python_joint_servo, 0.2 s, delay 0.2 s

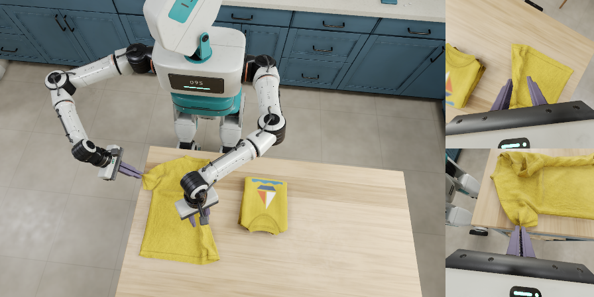R joints 83 66 -86 103 112 -71 -56, 444 -222 30, 0 50 -86, 100 -2 -1, 4. L joints 107 10 -98 59 97 -87 82, 614 70 140, 21 2 -98, 55 -83 10, 40. Torso joints 316. Base. Camera 771 170 1155, -40 -5 -92, -11 99 0
right.servo_j([1.450, 1.154, -1.504, 1.803, 1.950, -1.233, -0.978])
right.gripper.move(0.004)
left.servo_j([1.861, 0.172, -1.717, 1.023, 1.695, -1.518, 1.438])
left.gripper.move(0.040)
torso.move(0.316)
base.move(0.000, 0.000, 0.000)

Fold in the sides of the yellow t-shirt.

right.gripper.move(0.001)
left.servo_j([1.816, 0.176, -1.719, 0.910, 1.616, -1.440, 1.101])
left.gripper.move(0.043)
